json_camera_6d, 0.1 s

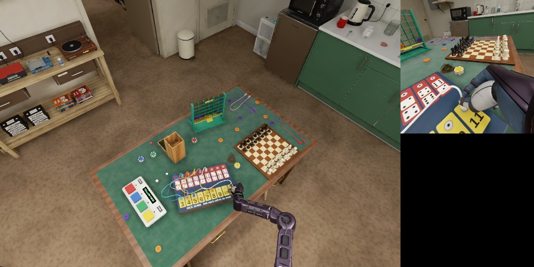R 207 333 1477, -46 -4 89, 76 -52 38, 0, tips 13 32 104, 15 45 106, 5 36 56, -8 33 51, -17 33 46. Base. Camera 1472, 0 -59 -81
{"arm": {"position": [0.207, 0.333, 1.477], "rotation": [-0.450, -0.851, -0.270, 0.764, -0.523, 0.377], "gripper": 0.000, "thumb": [0.013, 0.032, 0.104], "index": [0.015, 0.045, 0.106], "middle": [0.005, 0.036, 0.056], "ring": [-0.008, 0.033, 0.051], "little": [-0.017, 0.033, 0.046]}, "base": [0.000, 0.000, 0.000]}

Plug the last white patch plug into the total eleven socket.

{"arm": {"position": [0.207, 0.334, 1.478], "rotation": [-0.450, -0.851, -0.271, 0.764, -0.524, 0.377], "gripper": 0.000, "thumb": [0.015, 0.051, 0.096], "index": [0.018, 0.024, 0.096], "middle": [0.005, 0.037, 0.053], "ring": [-0.008, 0.033, 0.049], "little": [-0.017, 0.033, 0.044]}, "base": [0.000, 0.000, 0.000]}
